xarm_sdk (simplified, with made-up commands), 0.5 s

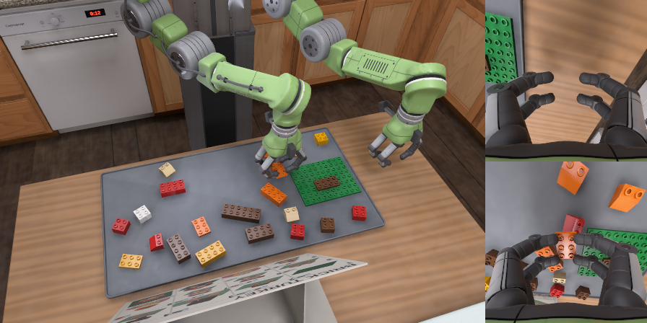R 459 83 46, 0 -2 -100, -20 98 -1, 19, tips 18 -17 130, 18 18 131, -18 18 130, -18 -18 130. L 487 387 54, 0 0 -100, -25 97 0, 34, tips 18 25 131, 18 -25 131, -18 -25 131, -18 25 130. Base. Camera 1042 -136 806, -63 13 -76, 20 98 0
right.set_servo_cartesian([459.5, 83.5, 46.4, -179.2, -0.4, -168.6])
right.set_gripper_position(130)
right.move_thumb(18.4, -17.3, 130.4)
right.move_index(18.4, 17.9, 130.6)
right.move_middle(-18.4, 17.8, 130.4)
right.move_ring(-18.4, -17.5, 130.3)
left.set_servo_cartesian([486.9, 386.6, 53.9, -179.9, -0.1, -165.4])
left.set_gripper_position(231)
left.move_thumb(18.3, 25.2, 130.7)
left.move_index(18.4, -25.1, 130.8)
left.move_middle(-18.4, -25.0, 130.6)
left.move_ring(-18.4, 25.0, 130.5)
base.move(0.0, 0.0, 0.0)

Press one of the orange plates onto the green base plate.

right.set_servo_cartesian([466.7, 171.6, 32.8, -179.8, 0.1, -174.9])
right.set_gripper_position(31)
right.move_thumb(18.4, -8.8, 125.4)
right.move_index(18.4, 4.5, 123.1)
right.move_middle(-18.4, 5.8, 124.4)
right.move_ring(-18.4, -5.6, 124.3)
left.set_servo_cartesian([487.1, 386.6, 53.7, -179.9, -0.1, -165.6])
left.move_index(18.4, -25.5, 130.8)
left.move_middle(-18.4, -25.6, 130.7)
left.move_ring(-18.4, 25.3, 130.3)
base.move(-0.2, 0.0, 0.0)
